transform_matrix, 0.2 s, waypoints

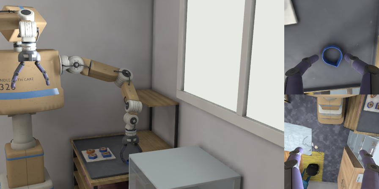R 284 25 513, 0 0 -100, 0 100 0, 126, tips 0 -74 146, 0 74 147. L 200 545 29, 0 0 -100, 19 98 0, 59, tips 0 38 146, 0 -38 147. Base. Camera 1780 -155 781, -88 43 -21, 43 90 1
right matrix: -1.000 0.000 -0.002 0.284 0.000 1.000 -0.002 0.025 0.002 -0.002 -1.000 0.513; gripper: 0.126; thumb: 0.000 -0.074 0.146; index: 0.000 0.074 0.147
left matrix: -0.982 0.187 0.000 0.200 0.187 0.982 -0.003 0.545 0.000 -0.003 -1.000 0.029; gripper: 0.059; thumb: 0.000 0.038 0.146; index: 0.000 -0.038 0.147
base: 0.000 0.000 0.000

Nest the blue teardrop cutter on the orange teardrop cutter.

right matrix: -1.000 0.000 -0.001 0.284 0.000 1.000 -0.001 0.025 0.001 -0.001 -1.000 0.513
left matrix: -0.982 0.187 -0.001 0.199 0.187 0.982 -0.003 0.546 0.000 -0.003 -1.000 0.023; gripper: 0.050; thumb: 0.000 0.033 0.146; index: 0.000 -0.033 0.147
